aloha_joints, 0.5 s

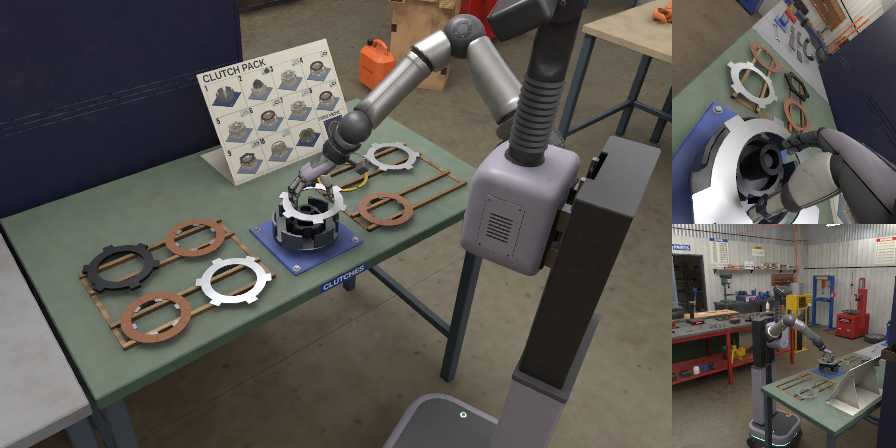R joints 131 22 38 111 -90 -18 43, 489 15 104, -1 -1 -100, 72 69 -1, 77, tips 12 -3 105, 20 87 104, 6 86 106, -8 34 56. Torso joints 778. Base. Camera -144 945 928, 41 -67 -62, -84 -54 2
[2.281, 0.384, 0.657, 1.933, -1.569, -0.311, 0.744, 0.95, 0.012, -0.003, 0.105, 0.020, 0.087, 0.104, 0.006, 0.086, 0.106, -0.008, 0.034, 0.056, 0.778, 0.000, 0.000, 0.000]

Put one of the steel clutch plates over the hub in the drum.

[2.231, 0.294, 0.655, 1.872, -1.712, -0.284, 0.941, 1.00, 0.017, -0.037, 0.088, 0.020, 0.080, 0.106, 0.002, 0.116, 0.094, -0.008, 0.034, 0.056, 0.778, 0.000, 0.000, 0.000]
